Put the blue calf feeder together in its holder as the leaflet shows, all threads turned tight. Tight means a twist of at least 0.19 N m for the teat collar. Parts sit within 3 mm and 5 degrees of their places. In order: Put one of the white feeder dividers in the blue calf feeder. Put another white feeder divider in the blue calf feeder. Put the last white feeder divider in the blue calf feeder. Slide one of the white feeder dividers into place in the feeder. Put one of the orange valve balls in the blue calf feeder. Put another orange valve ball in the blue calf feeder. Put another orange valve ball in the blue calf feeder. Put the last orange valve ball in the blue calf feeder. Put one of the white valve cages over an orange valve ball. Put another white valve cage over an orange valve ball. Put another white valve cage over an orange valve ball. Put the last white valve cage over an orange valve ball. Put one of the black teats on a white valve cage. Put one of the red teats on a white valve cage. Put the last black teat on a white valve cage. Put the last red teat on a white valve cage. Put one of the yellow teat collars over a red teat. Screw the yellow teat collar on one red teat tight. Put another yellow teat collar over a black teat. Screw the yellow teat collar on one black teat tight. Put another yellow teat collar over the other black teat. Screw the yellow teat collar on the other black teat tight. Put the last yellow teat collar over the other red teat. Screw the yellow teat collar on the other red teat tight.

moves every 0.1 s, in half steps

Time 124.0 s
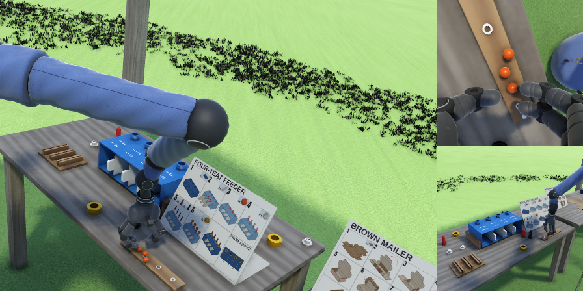C525 R467761580500600500406500466025t500476659i515523660m485523660e503604504

R495548497e502514532
R497530496
R498514498
R496504501
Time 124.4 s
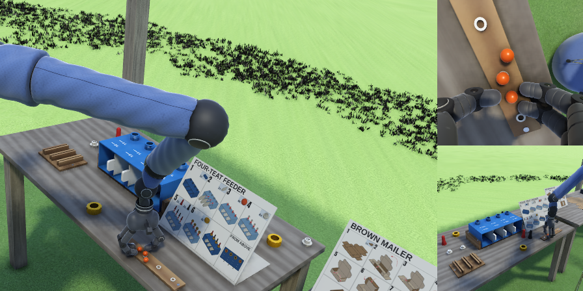C525 R467767580500600500406500466024t500476658i515523660m485523660e503606508

hold
R498502500i500501501
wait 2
R498500498
Rt500504501i500497501m500497501
R498498500t500505501i500496501m500496501
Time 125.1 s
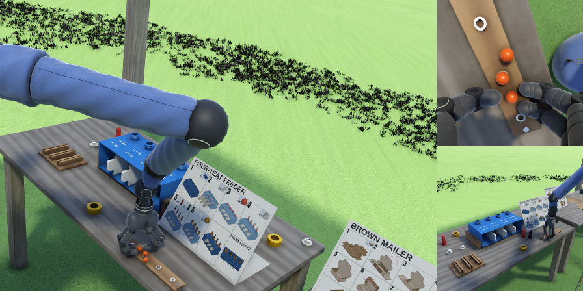C525 R467767580500600501406500466023t500476658i515522659m485522660e503606508

Rm500495500
R498500498t500503500i500495500m500495500
Rt500503500i500495500m500495500
Ri500495500m500495500
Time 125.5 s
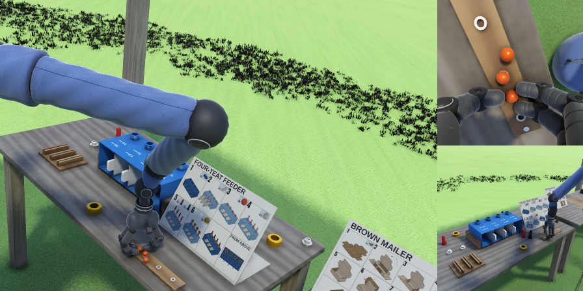C525 R467767580500600501406500466013t500481658i515517660m485517660e503606508

Rt500503500i500495500m500495500
Rt500500501i500495500m500495500
Rt500498500i500501500m500495500
Rm500495500
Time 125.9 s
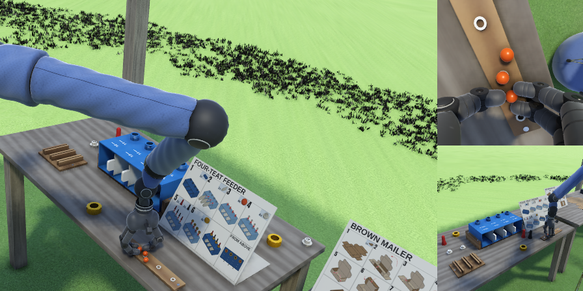C525 R467767580500600501406500466007t500482659i515513660m485511660e503606508

Rt500501500i500499500m500500499
Rt500503499i500497500m500501500
Rt500505499i500496499m500499499
hold
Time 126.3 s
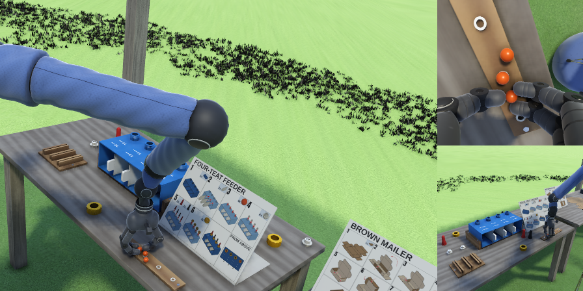C525 R467767580500600501406500466007t500482658i515513660m485510660e503606508

Rm500497499
Ri500496499
hold
R498496498
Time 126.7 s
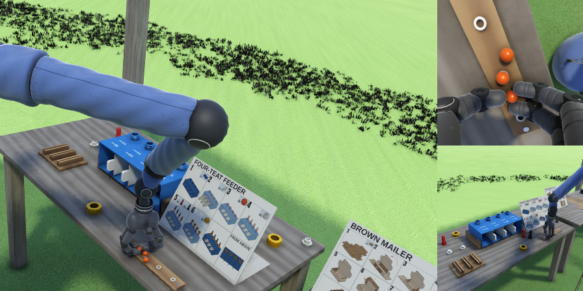C525 R467767580500600501406500466005t500484658i515513659m485509659e503606508

R498484500
R498466502
R497438507
R496416511500502500500
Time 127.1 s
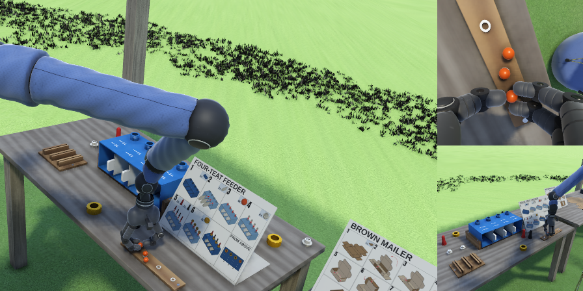C525 R467760581500600501406500466005t500483658i515513660m485509659e503604504

R494406525498504500500
R495408539498506500500
R494416558498508498500
R492428568498510498500e508484547
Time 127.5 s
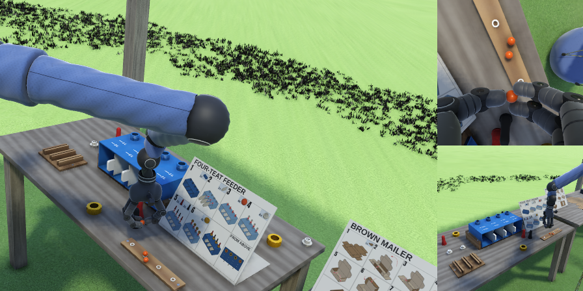C525 R467741589500600501404500470005t500483658i515513660m485509659e503600503

R492438583500510500500
R491448591500512500500
R490460593498514500500
R488470595498514500500
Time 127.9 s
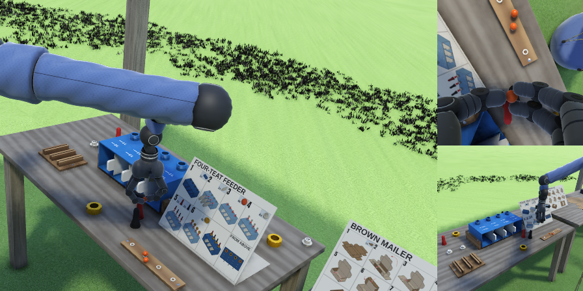C525 R465730608500600500402500479005t500483658i515513660m485509659e504598519

R489478599500512500500e498494594
R489482599500512498500e494494596
R489484599500514498500e491494597
R489486599502514500500e487498590
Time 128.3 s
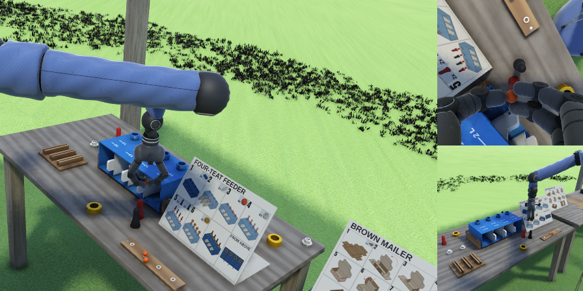C525 R464727628500600500401500488005t500483658i515513660m485509659e503596541

R491486599502514500500e485500586
R491486599502514500500e481498589
R489486599502514498500e477502589
R489484599500514498500e473504590
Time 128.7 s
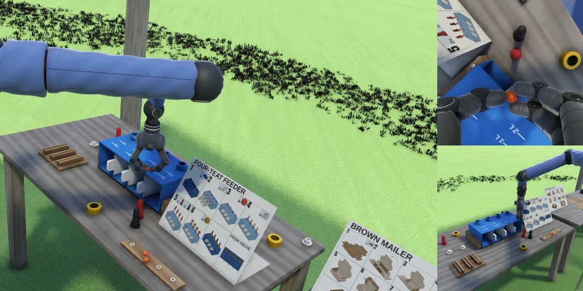C525 R462724653500600500400500500005t500483658i515513660m485509659e498595561

R491486597500512500500e472504582
R489486599502512500500e468502585
R489486597502514498500
R489484599502514500500i500496498m500499500
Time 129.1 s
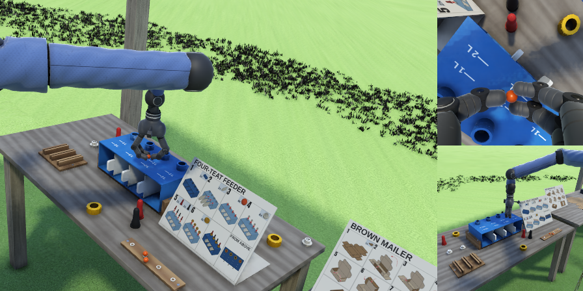C525 R460722675500600500401500510005t500483658i515513660m485509659e491595580

R491484599502514500500
R491486597502514498500
R489486599502514498500e448504584
R489484597502514498500e444502585
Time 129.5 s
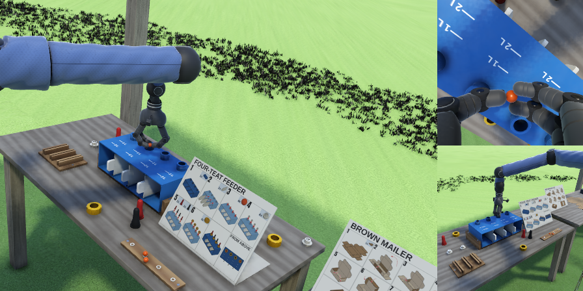C525 R459720697500600500402500521005t500483658i515513660m485509660e481596598

R490484595502512498500e440504586
R489486587502512500500
R491490565502508500500
R495490539502506498500e464498539
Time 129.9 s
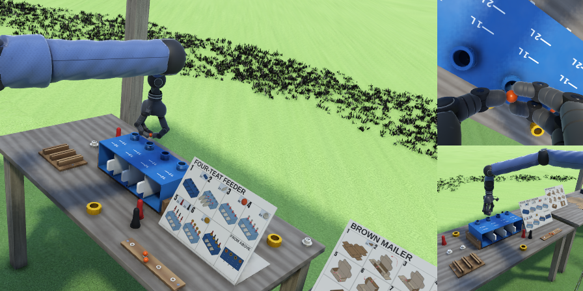C525 R457718715499600500404499529005t500483658i515513660m485509660e470597613

R499492516e478490526
Re490500512
hold
hold
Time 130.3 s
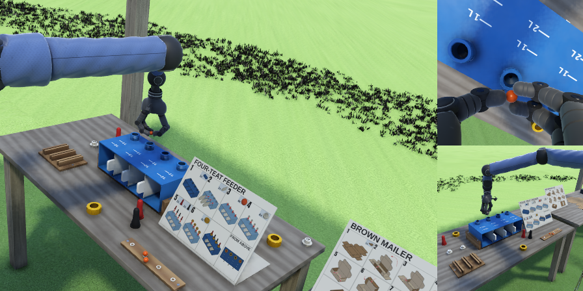C525 R457717718500600500405500530005t500483658i515513660m485509660e468595615

hold
hold
hold
R495496497
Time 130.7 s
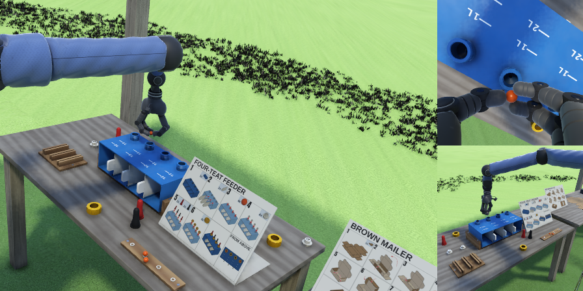C525 R457718718500600500405500530005t500483658i515513660m485509660e468595616

R495496497
hold
hold
R497502496
R497510492
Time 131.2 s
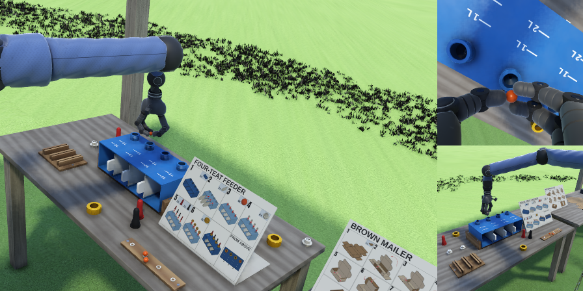C525 R457718718500600500405500530005t500483658i515513660m485509660e468595615

R496518490
R498524488
R498524490
R497520494
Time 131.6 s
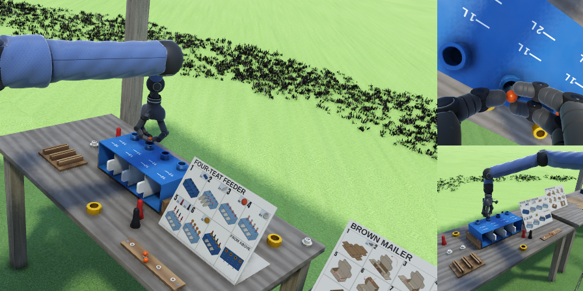C525 R457723716500600500405500530005t500483658i515513660m485509660e469598614

R497512496
R498506498
hold
Rm500499500
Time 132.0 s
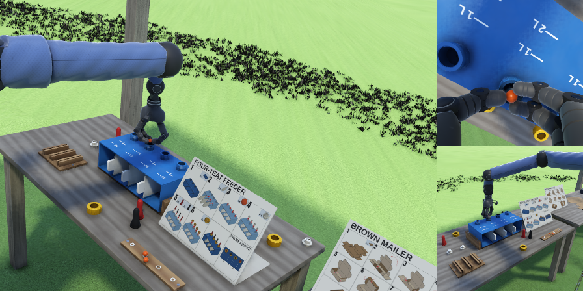C525 R457726716500600500405500530005t500483658i515513660m485509660e468600615

Rt500501499i500499499m500499500
Rt500499500i500501500m500501500
Rt500498500i500502500m500502500
Rt500496500i500503500m500504500
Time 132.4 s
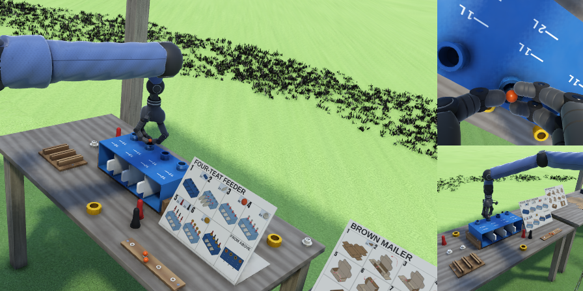C525 R457726716500600500405500530008t500482659i515515660m485510660e468600615

Rt500495500i500504500m500505500
Rt500492500i500508500m500512500
Rt500496500
hold
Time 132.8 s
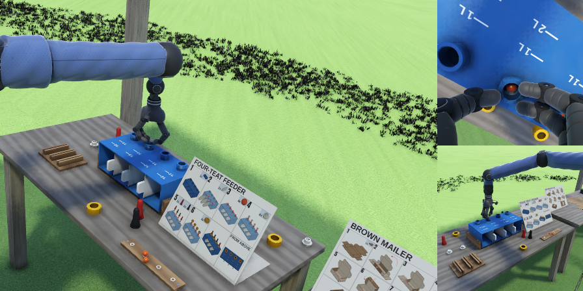C525 R457726716500600500405500530024t500475659i515522660m485521660e468600615

hold
hold
hold
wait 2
R496484490500498500500
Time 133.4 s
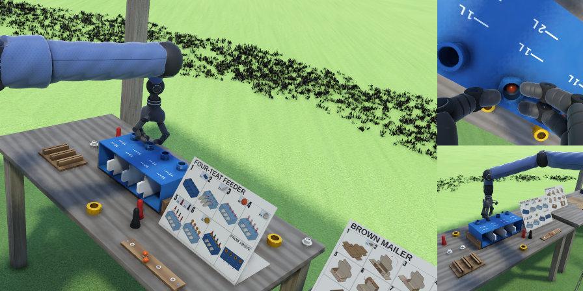C525 R457726716500600500405500530025t500475659i515523660m485523660e468600615

R499474480
R503466459500494500500
R504468432500488500500e542478452
R509476413500484500500e550476435
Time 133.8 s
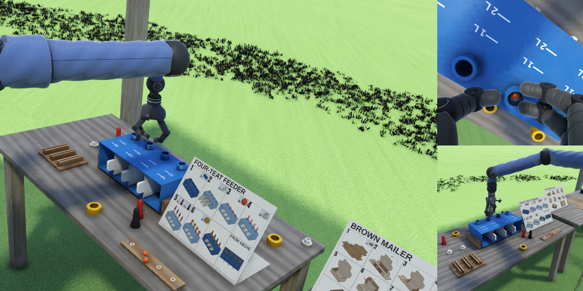C525 R458720708501600501403500525025t500475659i515523660m485523660e476595606

R509490403498482502500
R511500399498482502500
R510508397498480500500
R509506401498480500500
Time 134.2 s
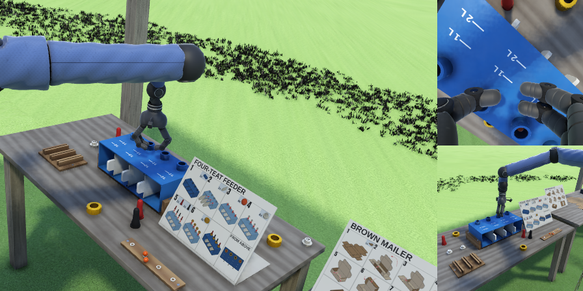C525 R461720686500600501401500511025t500475659i515523660m485523660e487593588

R509508399498482500500e538498424
R509510399500482500500e537500420
R508510397500482500500e534502417
R510510397498482500500
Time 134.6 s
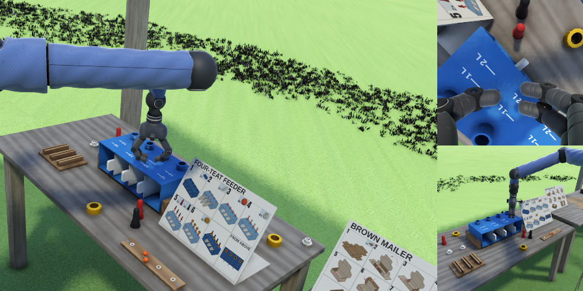C525 R463722664500600501400501497025t500475659i515523660m485523660e496592569

R511510399498482500500
R509512399498482500500
R509512399498480500500
R511510399498480502500e519504409
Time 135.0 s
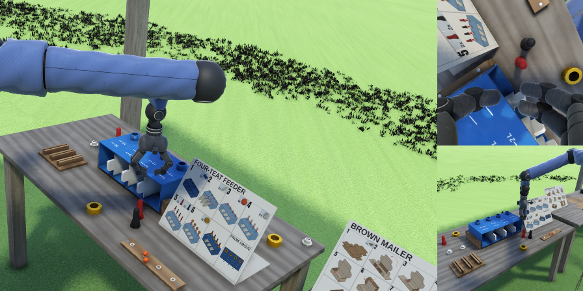C525 R465725645500600501401501485025t500475659i515523660m485523660e501594550

R510510397500482502500e516504404
R508510397500482500500e512502407
R508512397498482500500
R509510399498482500500
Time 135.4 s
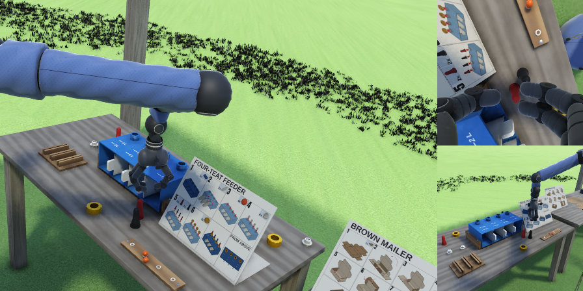C525 R468728620500600501405500469025t500475659i515523660m485523660e504594529

R509510399500482500500
R511512399500482500500
R511514399498482500500
R511518399500480500500
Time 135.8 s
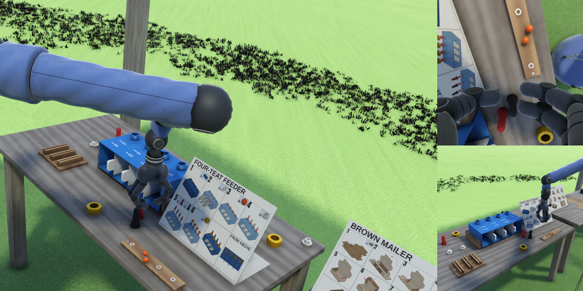C525 R471731597500600500410500456025t500475659i515523660m485523660e503596507

R509522401500482500500
R508530405500482500500
R507538412500484500500
R507552422500486498500
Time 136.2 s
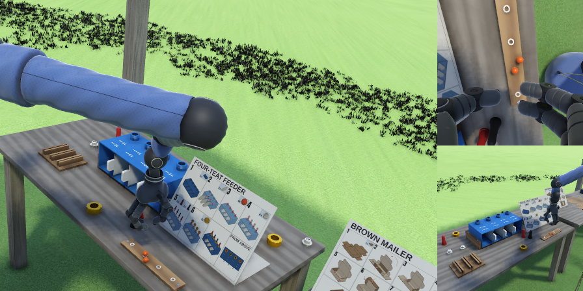C525 R473739577499600501417500444025t500475659i515523660m485523660e500597487

R505556438500488500500
R503548461
R499532482500498500500
R497516492
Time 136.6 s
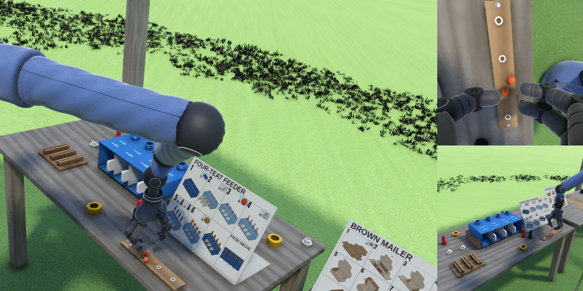C525 R475749567499600500420500440025t500475659i515523660m485523660e499598484

hold
hold
hold
hold
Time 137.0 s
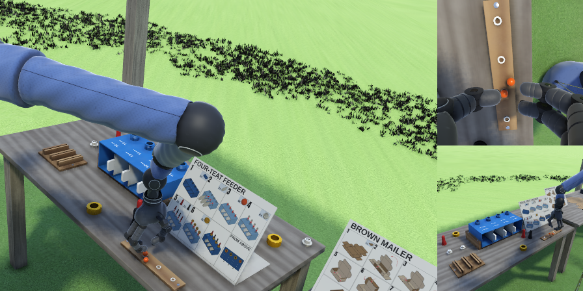C525 R474750567499600500420500440025t500475659i515523660m485523660e499598483

hold
hold
R500496502
hold
hold
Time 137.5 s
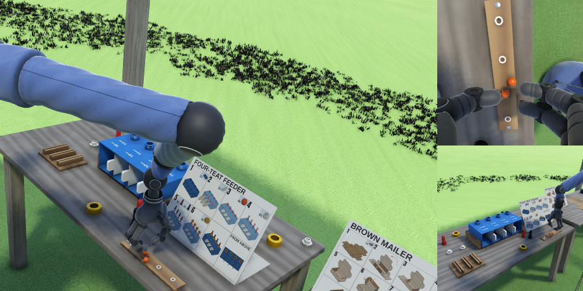C525 R475750567499600500420500440025t500475659i515523660m485523660e499598484

R496498499
hold
R498502498
R498512498
R497530496
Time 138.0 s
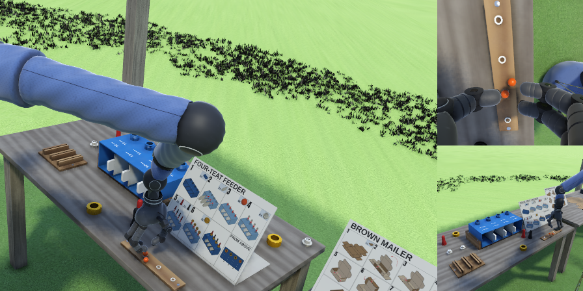C525 R475752567499600500420500440025t500475659i515523660m485523660e499599485

R495548497
R498554498
R498550498
R498538498
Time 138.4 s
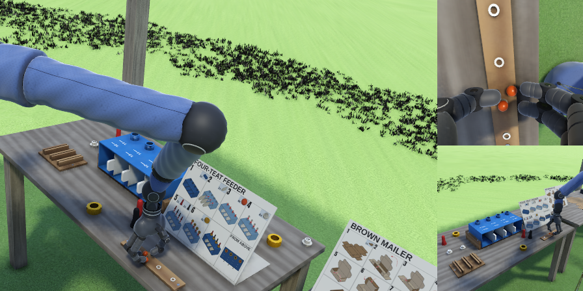C525 R475763567499600500420499440025t500475659i515523660m485523660e501601492

R496522499
R498508498
hold
hold
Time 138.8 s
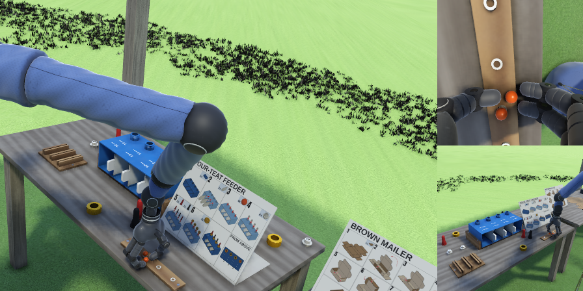C525 R474767567499600500420500440025t500475659i515523660m485523660e501603495

Rt500505500i500496500m500496500
Rt500506500i500495500m500495500
Ri500495500m500495500
Rt500503500i500495500m500495500
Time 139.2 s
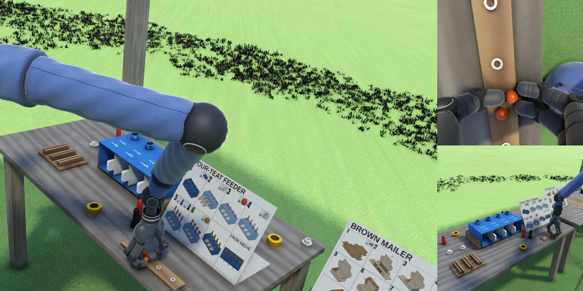C525 R474767567499600500420500440015t500481659i515518660m485518660e501603495

Rt500503500i500495500m500495500
Ri500495500m500495500
Rt500503500i500495500m500495500
Rt500504500i500495500m500495500
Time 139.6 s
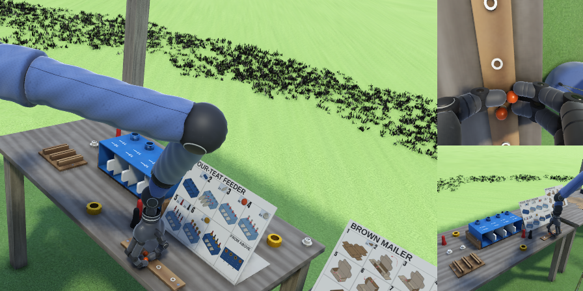C525 R474767567499600500420500440007t500483659i515513661m485513660e501603495

Rt500500499i500499500m500499500
Rt500501499i500499499m500499499
Rt500502498i500498498m500498498
Rt500503498m500498498
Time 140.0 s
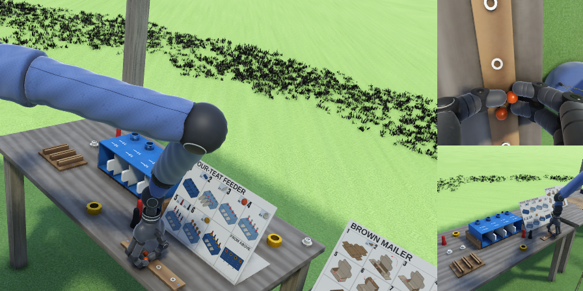C525 R474767567499600500420500440006t500484658i515512660m485512660e501603495

Rt500504498i500497498m500497499
Ri500497499
hold
hold
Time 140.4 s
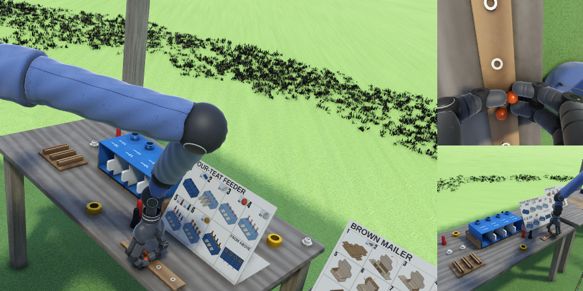C525 R474767567499600500420500440005t500484658i515512660m485511660e501603495

R498482500
R498462500
R497436507
R496416513
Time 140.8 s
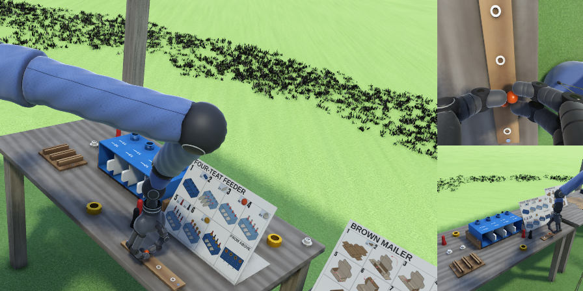C525 R474757568499600501420500440005t500484658i515512660m485511660e501601490

R497404529
R497408541
R498416559
R499426573
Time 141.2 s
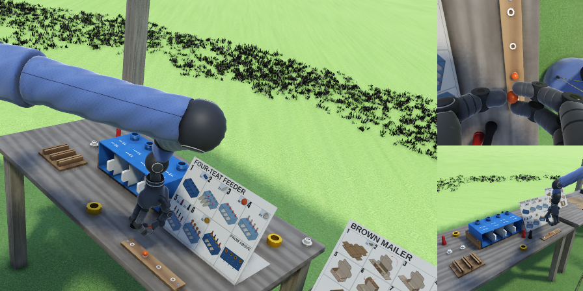C525 R475738579500600501420500440005t500484658i515512660m485511660e500598487

R497438588
R496450596
R495464598
R495472598
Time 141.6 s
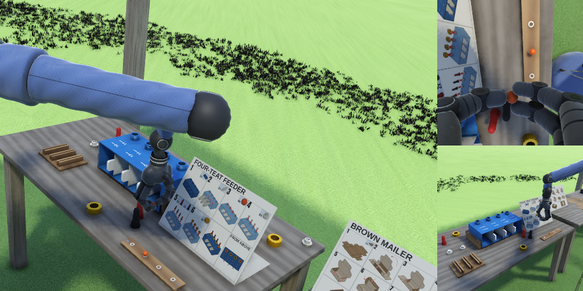C525 R474729600499600500420499440005t500484658i515512660m485511660e503598503

R497476602e509496598
R497482602
R497484602
R495486602
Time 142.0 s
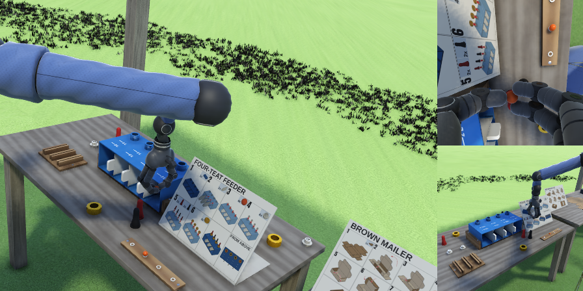C525 R474726619499600500420499440005t500484658i515512660m485511660e504598525

R496484604e493496601
R495486602
R497484602
R495484602
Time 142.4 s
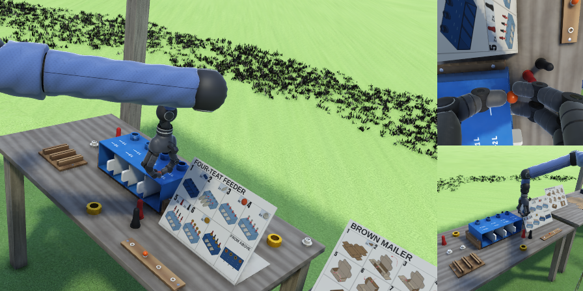C525 R474724643499600500420499440005t500484658i515512660m485511660e502597547

R497486600
R495486600
R495484602e471498592
R495484602e467496593
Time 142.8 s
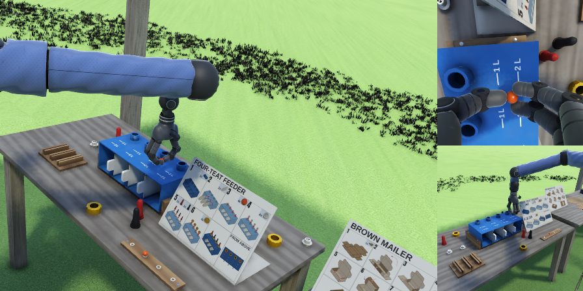C525 R474721668499600500420499440005t500484658i515512660m485511660e497597567

R496484604e462498594
R497484602e459502592
R499484598e457502589
R497490586e457508581
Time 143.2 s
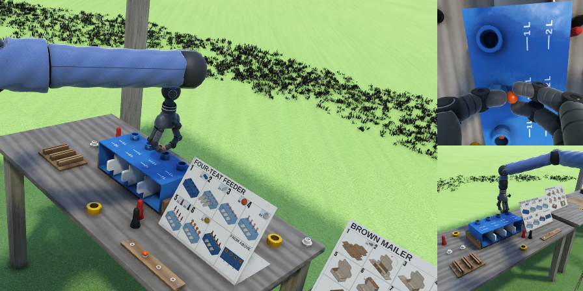C525 R474719691499600500420499440005t500484658i515512660m485511660e488597587

R498484567e464502561
R497490541e474506539
R497492517e486502525
R496496503e493506509
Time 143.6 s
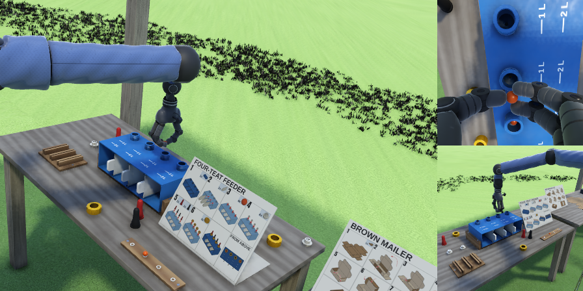C525 R474717699499600500420499440005t500484658i515512660m485511660e482596596

Re497508505
hold
hold
hold
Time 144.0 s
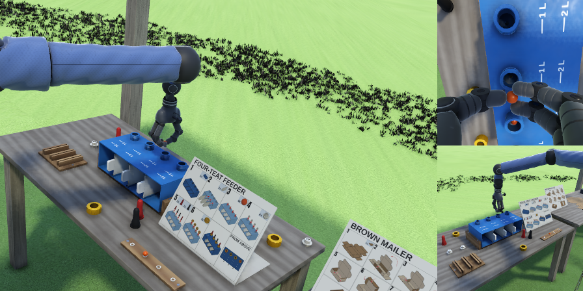C525 R474717699500600500420500440005t500484658i515512660m485511660e482596596

R495498497
hold
hold
hold
R499502496
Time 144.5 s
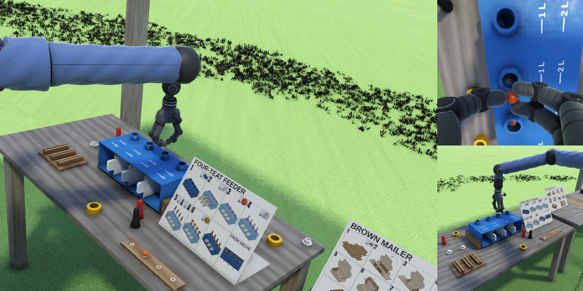C525 R474718699500600500420500440005t500484658i515512660m485511660e483596596

R501508494
R505516491
R507524491
R505526493
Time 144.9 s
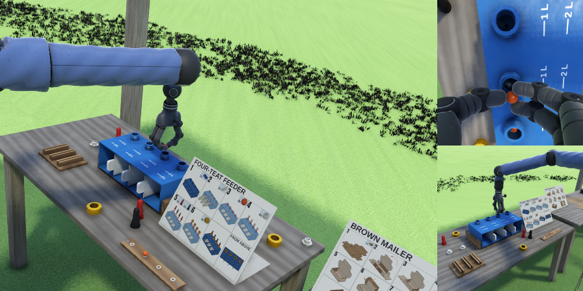C525 R475722697500600500420500440005t500484658i515512660m485511660e483599595

R501522496
R500510498
R498504498
hold
